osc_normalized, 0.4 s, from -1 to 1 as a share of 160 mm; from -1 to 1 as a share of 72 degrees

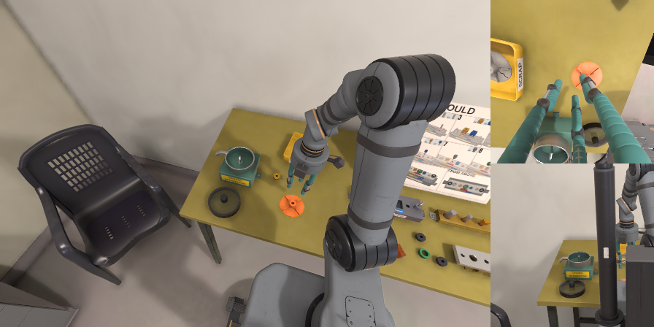R 453 131 923, 2 0 -100, -69 -73 -1, 44. Base. Camera 11 190 1586, 58 18 -80, 29 -96 0

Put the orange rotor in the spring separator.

[-0.210, 0.008, -0.178, 0.000, 0.000, 0.000, 0.31, 0.000, 0.000, 0.000]
